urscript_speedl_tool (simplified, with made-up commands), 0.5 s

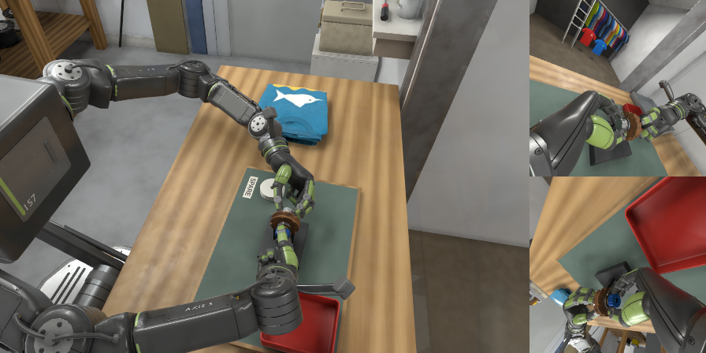R 40 647 431, -5 5 100, 13 99 -4, 25, tips 15 29 125, 24 68 126, 6 70 125, -10 40 66, -21 39 60. L 53 648 497, -28 24 -93, -96 -4 27, 15, tips 15 -33 124, 24 -62 125, 6 -63 124, -10 -43 56, -22 -42 51. Base. Camera 742, 1 74 67, 100 -1 0

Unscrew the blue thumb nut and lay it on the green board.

right: speedl(in_tool([-0.004, -0.001, -0.001, -0.46, 0.00, -1.46]), a=5)
right: rq_move(239)
right: set_thumb([0.001, 0.021, -0.009])
right: set_index([-0.002, -0.019, -0.004])
right: set_middle([0.000, -0.015, -0.003])
right: set_ring([-0.001, 0.000, -0.008])
right: set_little([0.002, 0.000, -0.007])
left: speedl(in_tool([0.001, -0.004, 0.001, -0.36, 0.00, -1.41]), a=5)
left: rq_move(255)
left: set_thumb([0.000, 0.000, 0.000])
left: set_index([0.000, 0.000, 0.000])
left: set_middle([0.000, 0.000, 0.000])
left: set_ring([0.000, 0.000, 0.000])
left: set_little([0.000, 0.000, 0.000])
set_base([0.000, 0.000, 0.000])
